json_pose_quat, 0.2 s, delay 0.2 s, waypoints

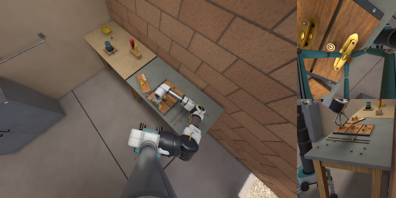R 410 -12 22, -2 0 -100, -82 58 1, 31, tips 0 -22 167, 18 11 167, -19 11 167. Base. Camera 33 6 1124, 35 8 -93, 21 -98 0
{"arm": {"position": [0.410, -0.012, 0.022], "rotation": [0.008, 0.461, -0.888, -0.002], "gripper": 0.031, "thumb": [0.000, -0.022, 0.167], "index": [0.018, 0.011, 0.167], "middle": [-0.019, 0.011, 0.167]}, "base": [0.000, 0.000, 0.000]}

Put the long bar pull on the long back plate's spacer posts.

{"arm": {"position": [0.417, -0.089, 0.043], "rotation": [0.002, 0.461, -0.887, -0.005], "gripper": 0.032, "index": [0.019, 0.011, 0.168], "middle": [-0.020, 0.011, 0.167]}}
